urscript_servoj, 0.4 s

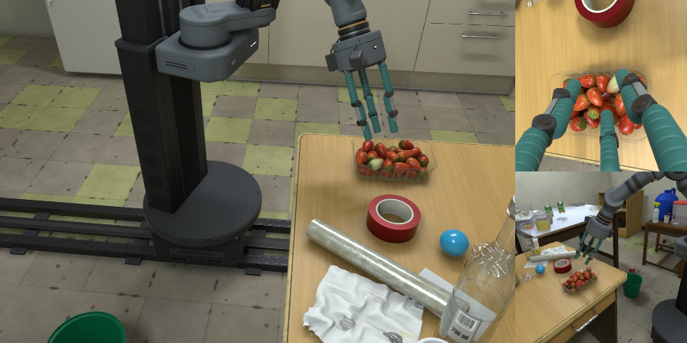R joints -46 86 31 93 -161 -29 -5, 600 -218 840, 44 -26 -86, -59 -81 -6, 47. Torso joints 591. Base. Camera 694 -1076 1386, -31 71 -63, 91 40 0
servoj([-0.7951, 1.4960, 0.5429, 1.6290, -2.8127, -0.5116, -0.0833])
rq_move(161)
set_torso([0.591])
set_base([0.000, 0.000, 0.0000])

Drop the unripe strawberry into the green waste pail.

servoj([-0.7760, 1.4535, 0.5610, 1.6041, -2.8862, -0.5380, 0.0965])
